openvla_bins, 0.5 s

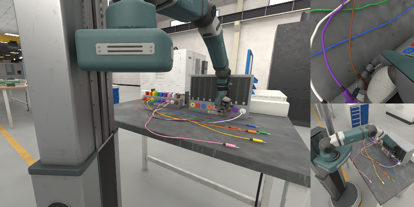R 445 45 872, 68 73 5, -64 56 52, 0, tips 20 37 106, 19 57 108, 6 45 63. Base. Camera 260, 0 -98 -20

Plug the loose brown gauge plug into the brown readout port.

128 130 129 128 128 128 1 128 128 128 128 128 128 128 128 128 128 128 128
